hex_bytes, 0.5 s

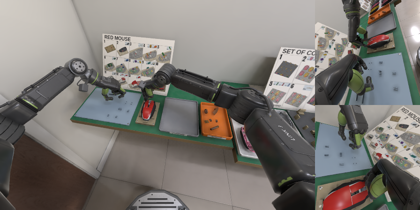R -62 475 473, -10 99 -8, -63 0 78, 0, tips 21 44 81, 17 48 125, 6 44 74, -10 40 66, -22 39 60. L -213 462 456, 0 100 1, -94 0 -33, 13, tips 17 -27 106, 17 -67 108, 7 -44 74, -10 -40 66, -22 -39 59. Base. Head 0 48. Camera 522, 0 74 67, 100 0 0

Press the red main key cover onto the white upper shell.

7DE7E5800800800800FFF800800800800800800800800800800800800800800800800800800800800800DCC800800800800800800800800800800800800800800800800800800800800
